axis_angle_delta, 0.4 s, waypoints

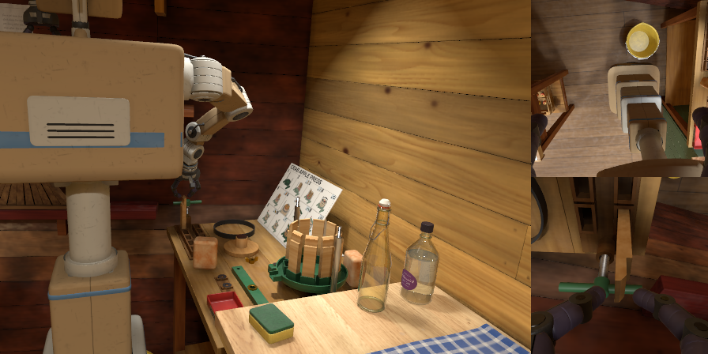R 533 -320 967, 48 2 -88, -4 100 0, 24, tips 0 -21 146, 0 20 147. L 390 123 1452, 0 0 -100, 0 -100 0, 126, tips 0 75 146, 0 -74 147. Base. Camera -1060 -61 1476, 91 -34 -25, -33 -94 6

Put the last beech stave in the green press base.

right position: 0.0 0.1 -1.9; rotation: -0.18 -0.79 -0.59 0.1; index: 0.0 0.1 0.0
left position: 0.0 0.0 0.0
base: 0.0 0.0 0.0
